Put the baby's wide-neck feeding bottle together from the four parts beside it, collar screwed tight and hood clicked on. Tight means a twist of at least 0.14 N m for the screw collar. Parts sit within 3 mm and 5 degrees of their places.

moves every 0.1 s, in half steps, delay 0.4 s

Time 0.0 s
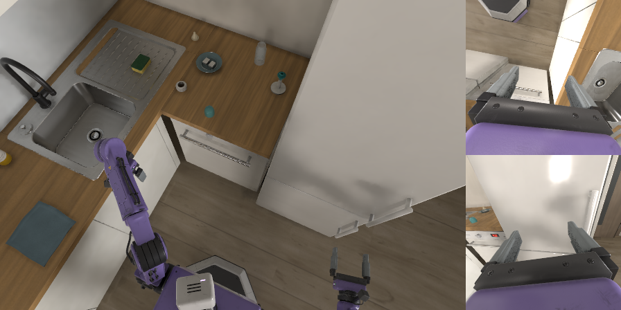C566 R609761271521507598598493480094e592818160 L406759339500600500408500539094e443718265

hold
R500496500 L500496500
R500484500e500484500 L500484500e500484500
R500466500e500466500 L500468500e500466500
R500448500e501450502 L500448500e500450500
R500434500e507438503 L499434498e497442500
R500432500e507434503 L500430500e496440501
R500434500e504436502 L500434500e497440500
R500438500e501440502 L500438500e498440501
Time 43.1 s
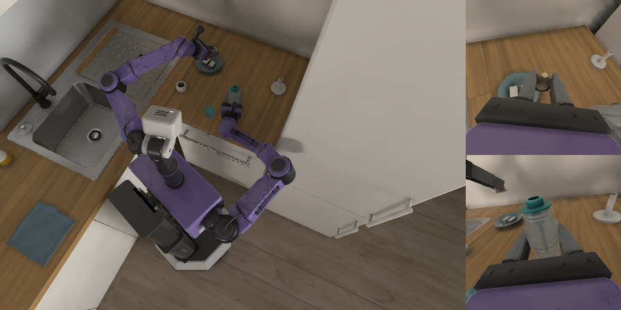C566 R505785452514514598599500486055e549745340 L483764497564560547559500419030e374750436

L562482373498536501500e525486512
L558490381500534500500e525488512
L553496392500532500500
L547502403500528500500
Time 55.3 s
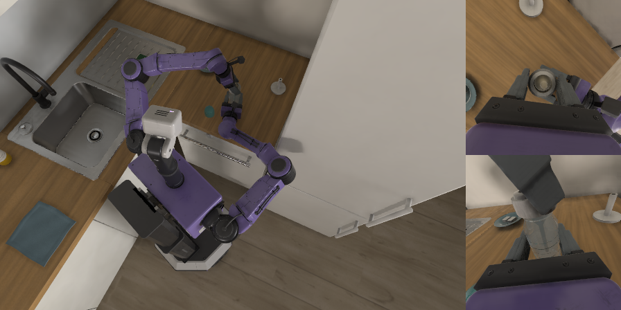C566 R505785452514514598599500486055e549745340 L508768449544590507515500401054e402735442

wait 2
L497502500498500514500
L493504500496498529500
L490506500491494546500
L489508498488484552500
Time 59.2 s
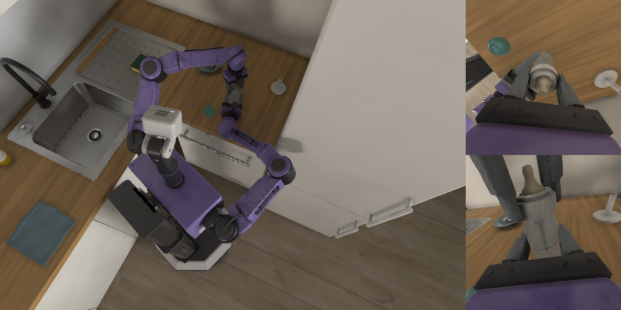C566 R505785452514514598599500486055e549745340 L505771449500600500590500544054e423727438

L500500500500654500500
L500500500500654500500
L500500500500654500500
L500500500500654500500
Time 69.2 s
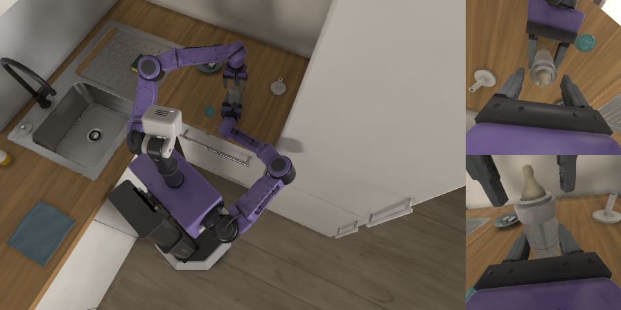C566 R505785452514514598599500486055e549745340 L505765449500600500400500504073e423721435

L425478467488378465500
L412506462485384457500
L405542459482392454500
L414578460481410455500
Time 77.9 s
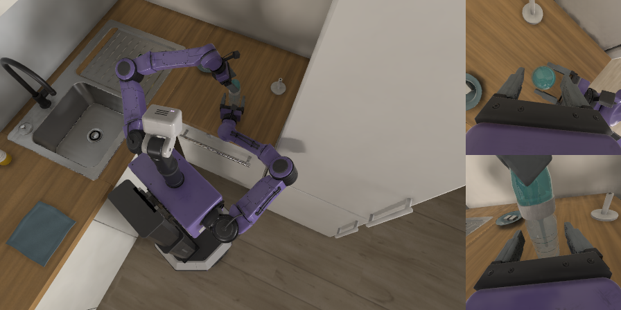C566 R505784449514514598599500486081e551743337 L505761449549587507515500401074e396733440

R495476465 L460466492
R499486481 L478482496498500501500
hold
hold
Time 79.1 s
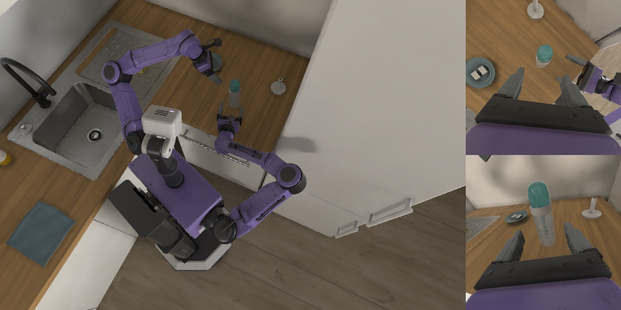C566 R502776430514514598599500486081e555735328 L487742446549587507515500401074e385731436

hold
hold
hold
hold
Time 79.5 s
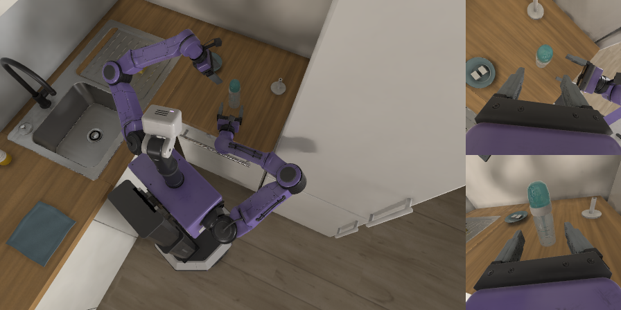C566 R502776430514514598599500486081e555735328 L487742446549587507515500401074e385731436

done
